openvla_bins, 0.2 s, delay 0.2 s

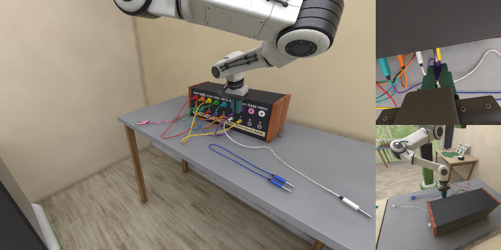R 232 -74 812, 22 77 60, 72 29 -63, 12. Base. Camera 1289, -3 -89 -45

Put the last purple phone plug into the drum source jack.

134 125 134 128 128 128 0 128 128 128
